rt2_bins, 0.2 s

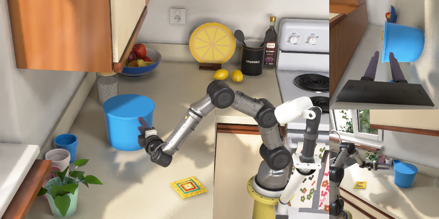R 496 -74 156, 43 -90 0, 0 0 -100, 30. Camera 244 1577 1101, 9 -88 -47, -99 -10 1

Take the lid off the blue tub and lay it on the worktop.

0 134 118 127 128 128 128 159
